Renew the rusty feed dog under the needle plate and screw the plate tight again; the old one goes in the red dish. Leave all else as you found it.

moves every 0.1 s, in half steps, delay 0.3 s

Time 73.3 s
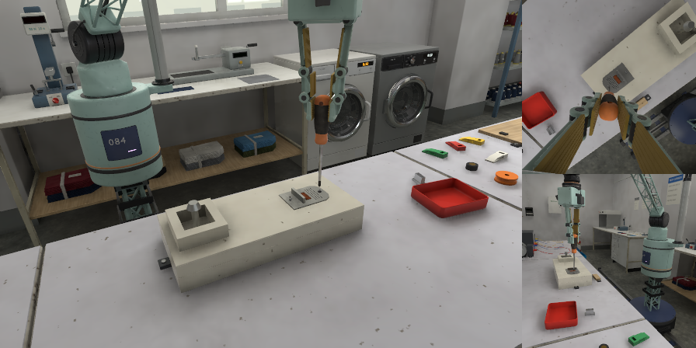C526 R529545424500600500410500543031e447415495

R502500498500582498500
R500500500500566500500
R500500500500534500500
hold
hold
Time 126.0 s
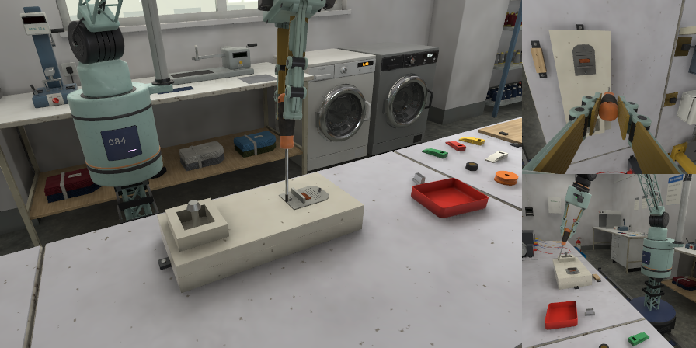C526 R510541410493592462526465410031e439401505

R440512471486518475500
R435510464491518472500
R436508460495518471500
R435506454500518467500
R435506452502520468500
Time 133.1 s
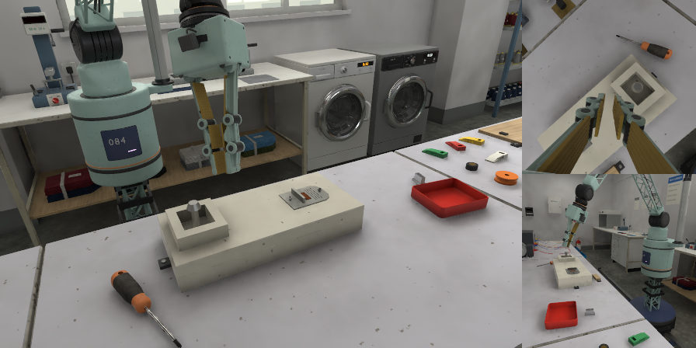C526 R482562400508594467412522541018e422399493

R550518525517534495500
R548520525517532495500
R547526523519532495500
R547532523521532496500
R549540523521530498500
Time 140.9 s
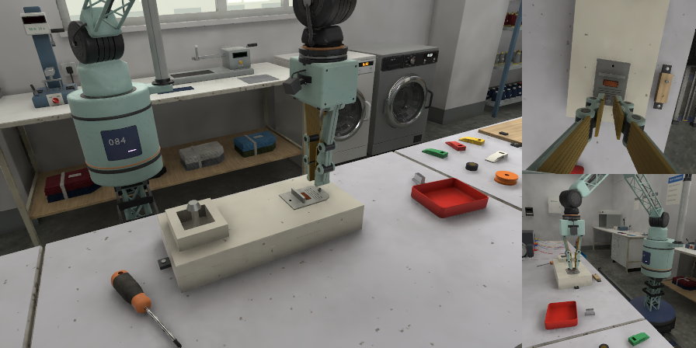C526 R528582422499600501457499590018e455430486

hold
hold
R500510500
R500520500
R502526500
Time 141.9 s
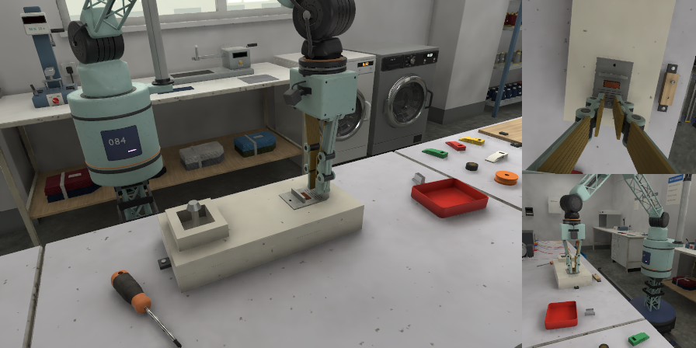C526 R528587422500600500457500590018e457433485

hold
hold
hold
hold
hold
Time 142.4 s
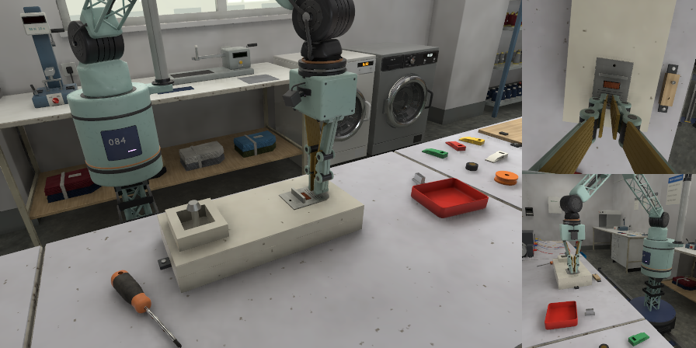C526 R528587422500600500457500590008e457433485

R500492500
R500482502
R494470511498500500500
R483464525498500498500
R469472549
R456486567
R450506578500500500500
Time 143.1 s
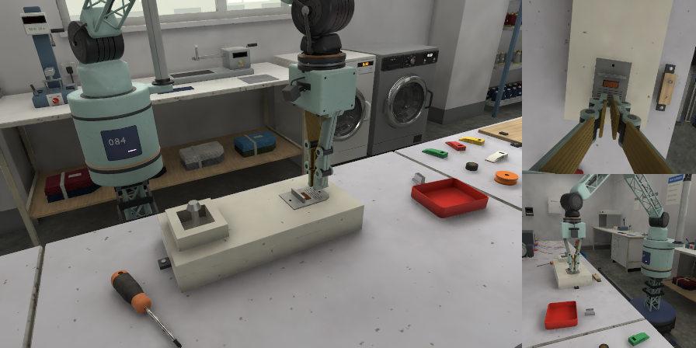C526 R527584423500600500457500590008e456430487

R447518580
R450532578
R453542573
R464548555505500505500
R478552535505500507500
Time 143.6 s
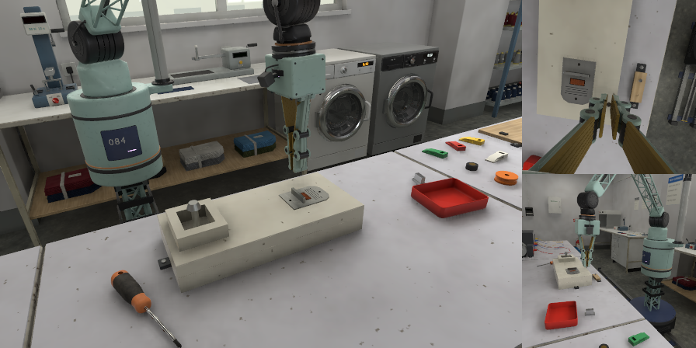C526 R516582441503600497457504590008e449415497

R489544516505500505500
R497528506
R500512500
hold
hold
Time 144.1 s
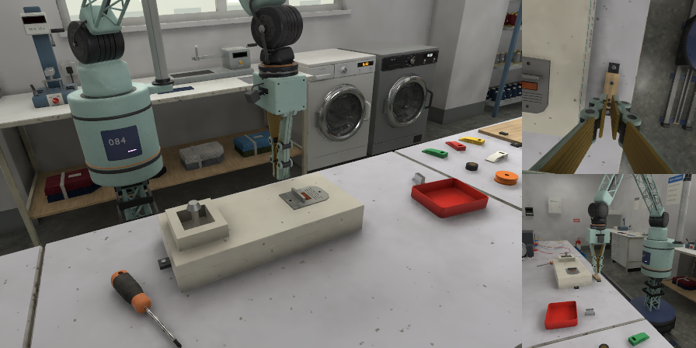C526 R508594453500600500457500590008e452416499

hold
R500508498
R500514498
R500518500
R500512500
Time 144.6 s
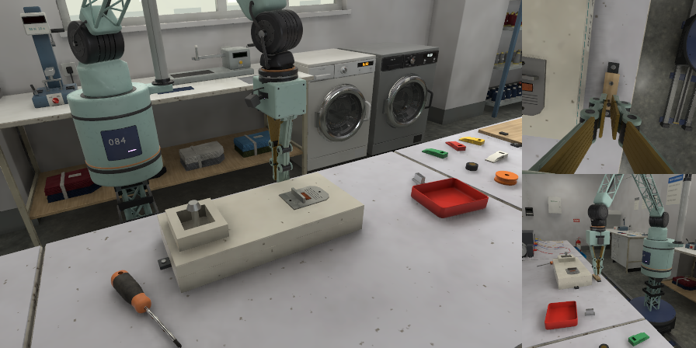C526 R508596453500600500457500590008e452417498

R500508500
R500506500
R500504500
hold
hold
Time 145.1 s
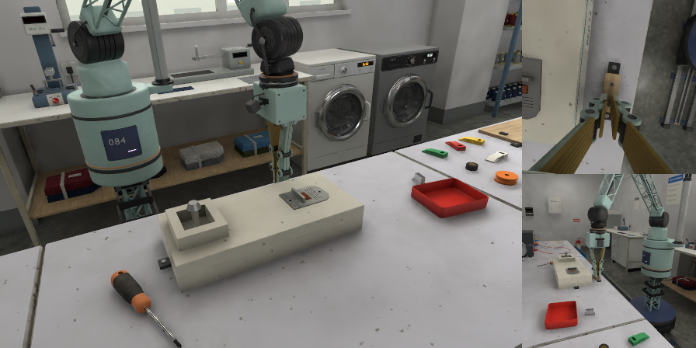C526 R508599453500600500457500590008e454419497

R500502500500500500510
R500502500500500500505
hold
R500500500
hold
hold
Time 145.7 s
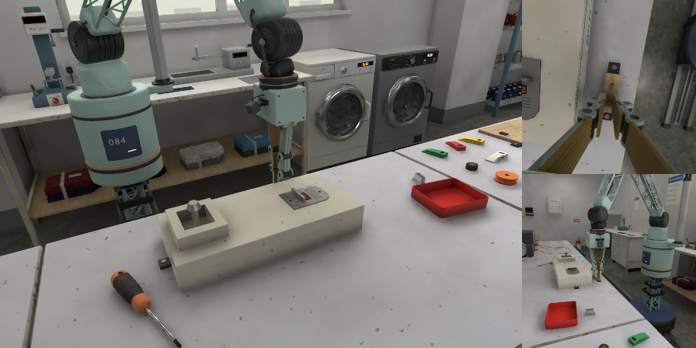C526 R508600453500600500457500590017e454420496

hold
hold
R500488500500500500504
R500476500
R500464498499494496500
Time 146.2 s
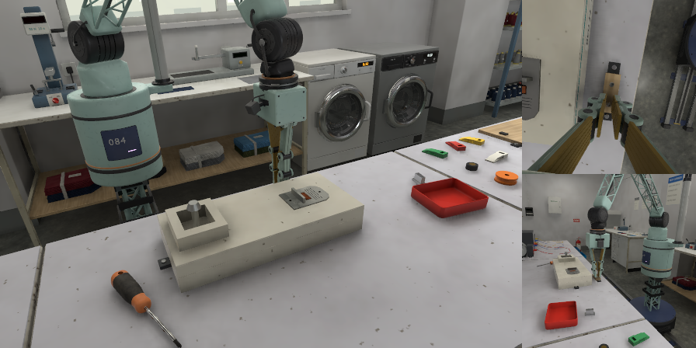C526 R508600453500600500457500590013e454420496

R503460494498488489500
R502458490497480485500
R502464488497472481500
R503470484493468481500
R503472482491468482500
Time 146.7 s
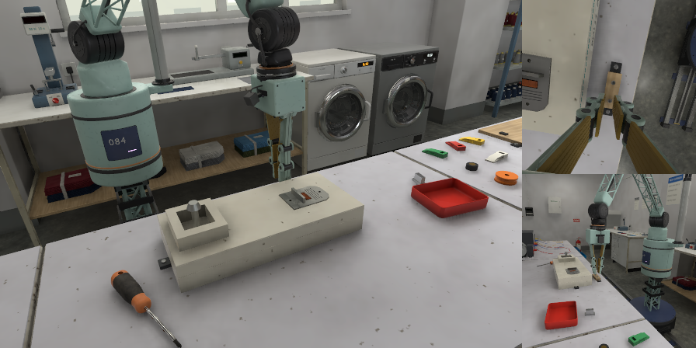C526 R509593453504600499453503588017e450415498

R505472483487470483500
R505474481484470485500
R504476478482468487500
R505478474479468490500
R505482474477470494500
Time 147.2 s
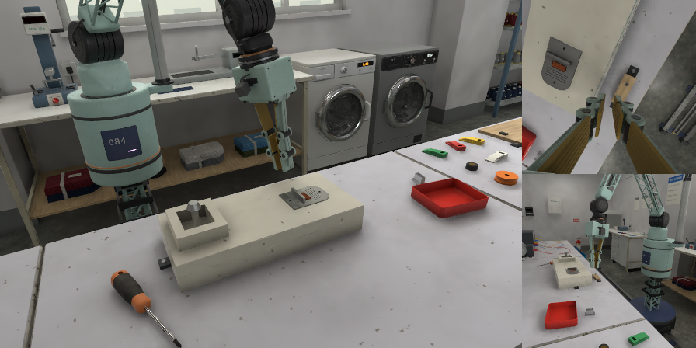C526 R510585449520598495432518571017e441406499

R506480477474472495500
R506482477474472499500
R507484475473472501500
R507486475473472503500
R503486474473474503500
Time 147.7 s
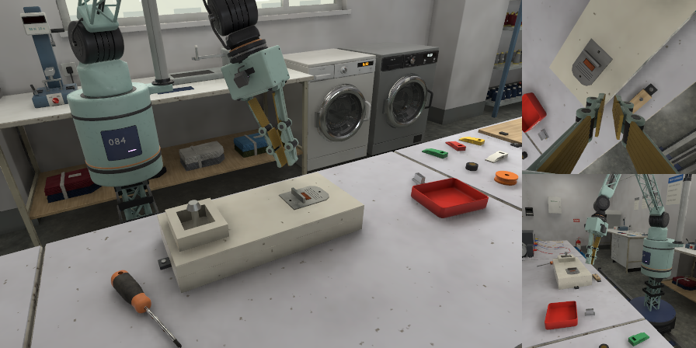C526 R511579442531594483418535545017e436402501

R505486472473474505500
R505490470472474507500
R505492470472474507500
R505492472472476509500
R505492472472476511500
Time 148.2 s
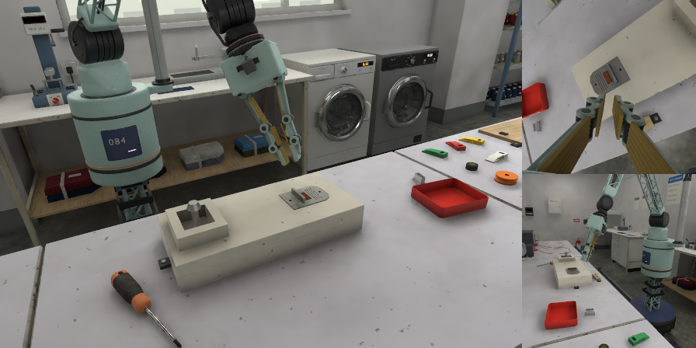C526 R512575435534589470409539513017e436400503

R505496472471478513500
R503498470471478515500
R505500470473480516500
R505502470473480517500
R505506472474482520500
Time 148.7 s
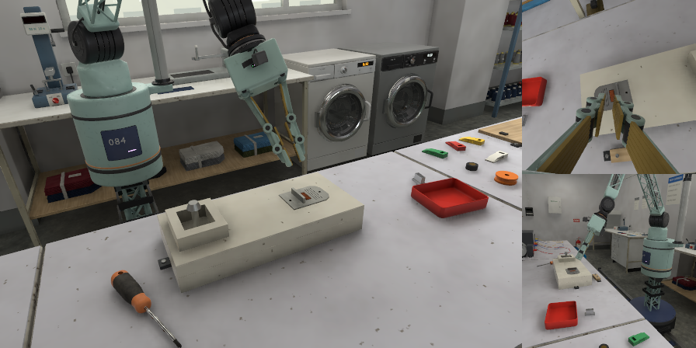C526 R514572427535583457406530482017e438401504

R505516474478484520500
R507524475482488519500
R505528483488494512500
R501524494
R498516500
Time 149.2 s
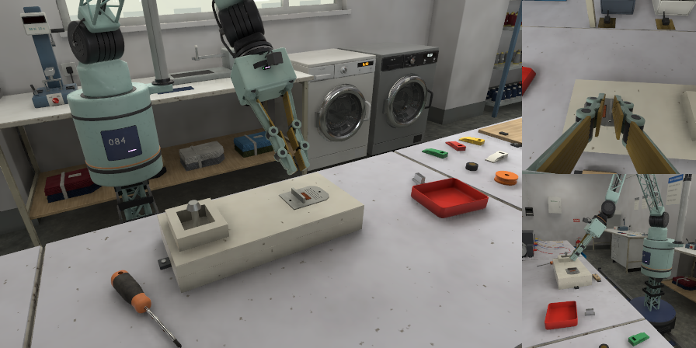C526 R515574420530578445409507460017e443406503

R500506500500500500500
hold
hold
R500508500
R500516500
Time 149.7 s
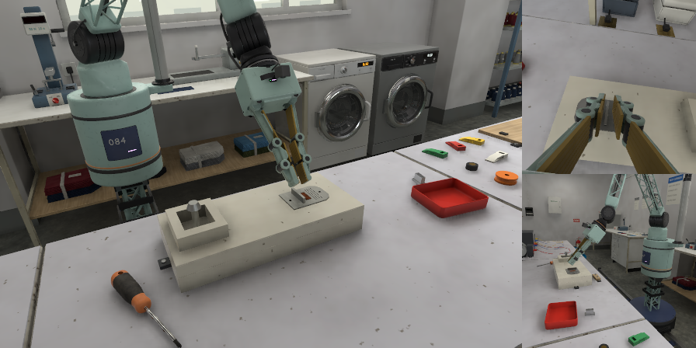C526 R516579417528577442410500457017e448411502

R502526500
R502530500
R500528500
R500520500
R500508500
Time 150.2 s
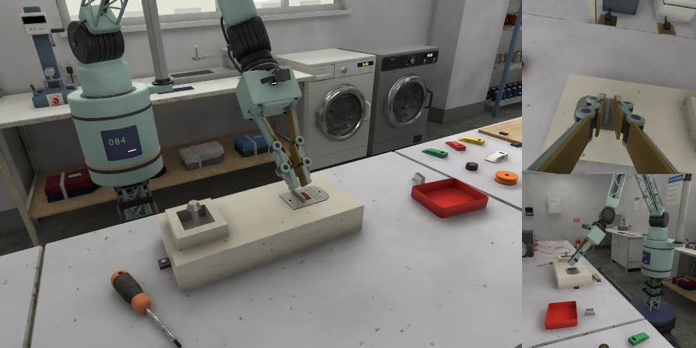C526 R516582418528577442410500457017e449412501

hold
hold
R500500500500500500483
hold
hold
hold
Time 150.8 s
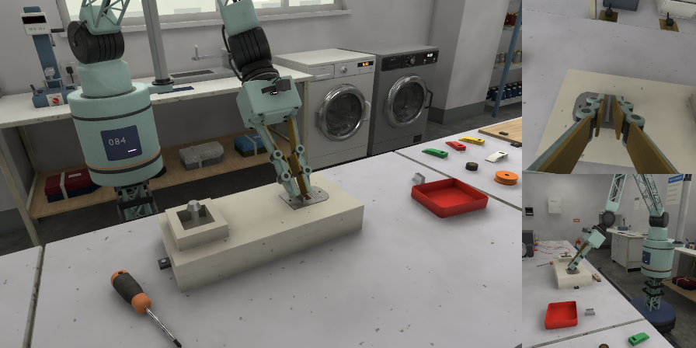C526 R516586418528577442410500457017e451415499

hold
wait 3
R500492500
R498482500
R492472497
R483468491
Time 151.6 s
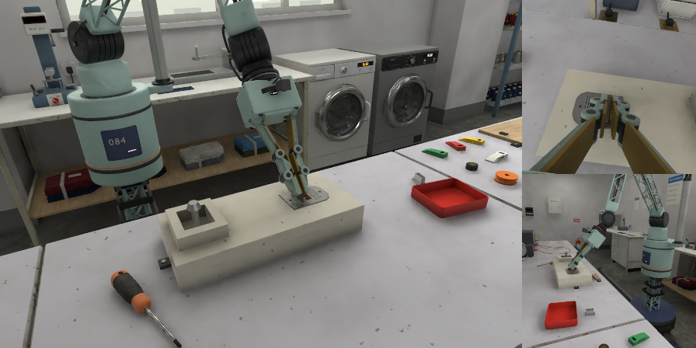C526 R516586418528577442410500457005e451415499

R461476481
R438490471
R423498462
R414500458
R421502462
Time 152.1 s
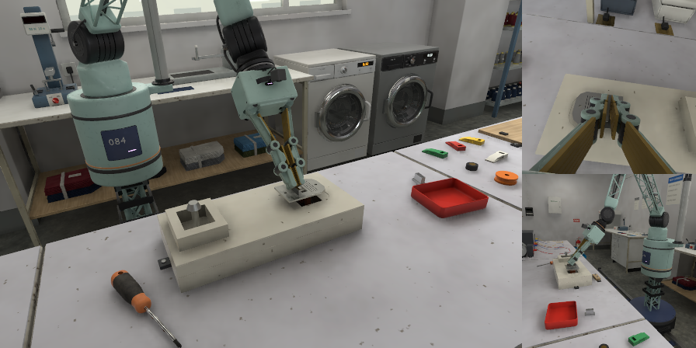C526 R513581416528577442410500457005e446411499

R438508471500502502500
R464520484
R483528493
R496526497
R500514500
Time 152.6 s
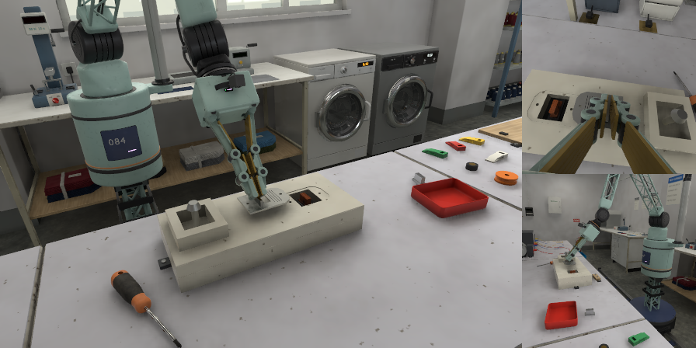C526 R492581406529577442410501456005e435408490

hold
hold
R500502500500500500513
hold
hold
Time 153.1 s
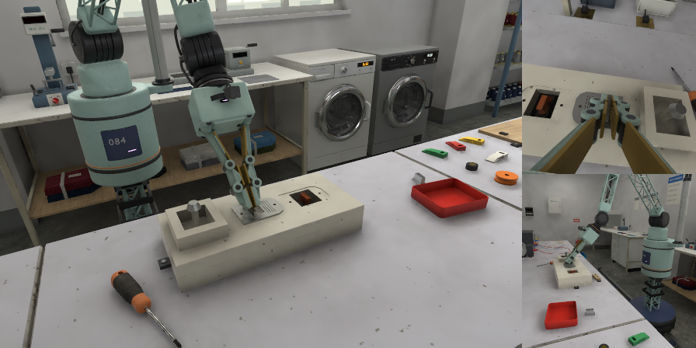C526 R490586405527577442410500457005e436412487

hold
hold
hold
hold
hold
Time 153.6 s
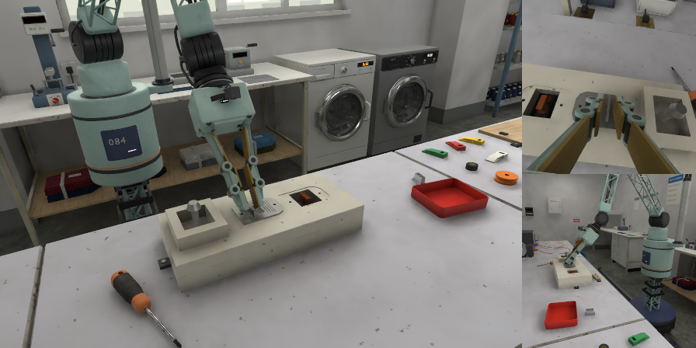C526 R490586405527577442410500457019e436412487

R500488500
R502474502500498498500
R511460508498498498500
R528454513
R558458527498500500500
R580468539
R593486547498500500500
R594500545
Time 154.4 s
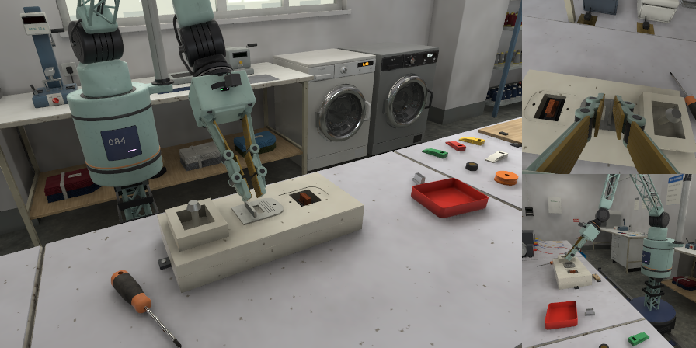C526 R493579407529576441410501456019e434407492

R582520539502500500500
R564532530
R536536516502500500500
R513530506
R500514500
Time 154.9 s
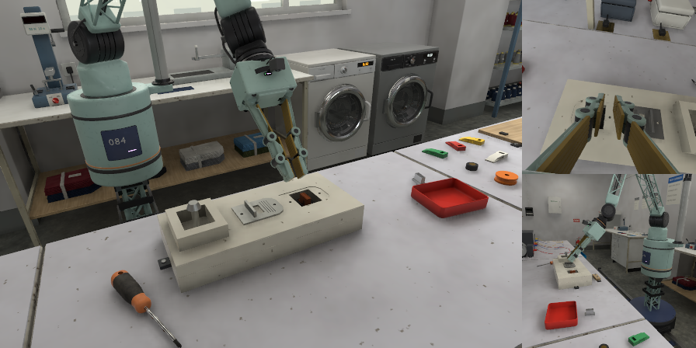C526 R515576417528576441410500457019e447409503

hold
hold
hold
R500510500
R500518500
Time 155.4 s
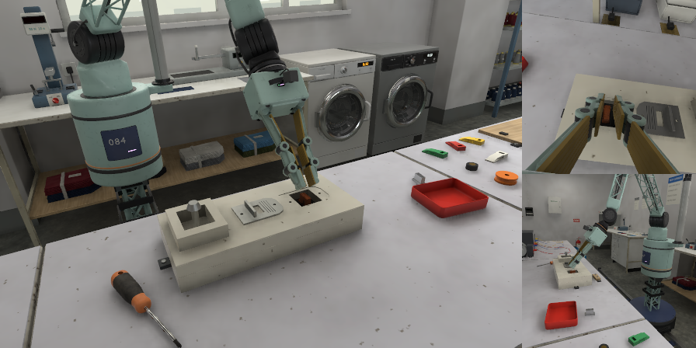C526 R520582420527576442410500457019e452413503

R502528498
R500530498
R500528500
R500522500
R500512502
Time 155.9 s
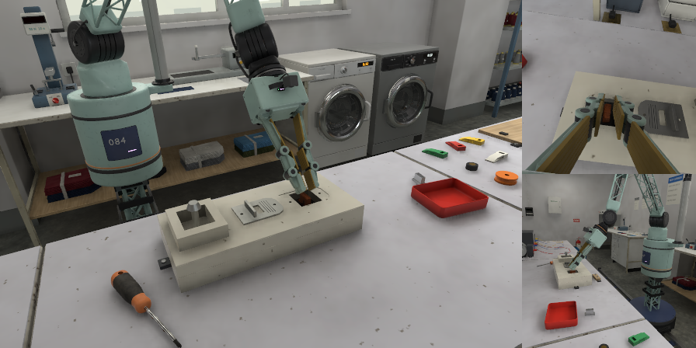C526 R520585420528576442410500457019e453416501

hold
hold
R500498500502500500481
hold
hold
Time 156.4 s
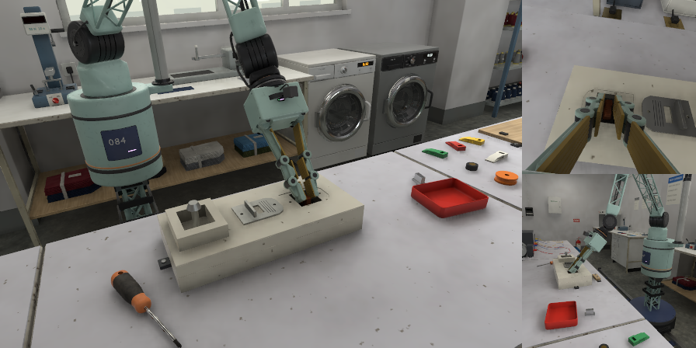C526 R520590420528576442410500457019e456419500

hold
hold
hold
R500490500
R500478500
R502460500498498498500
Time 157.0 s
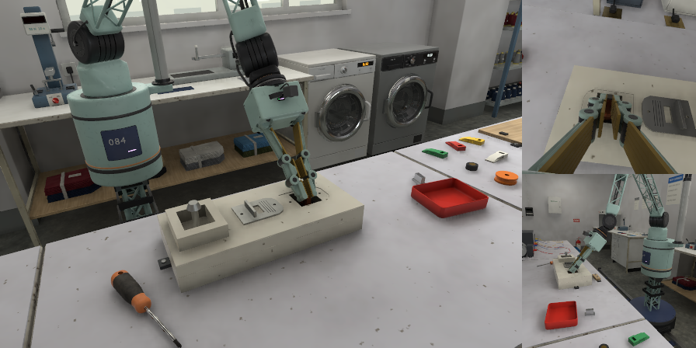C526 R520590420528577442410500457010e455419499

R506448499499498494500
R522438502502496488500
R541436507505492483500
R551450509509490481500
R555464508511490482500
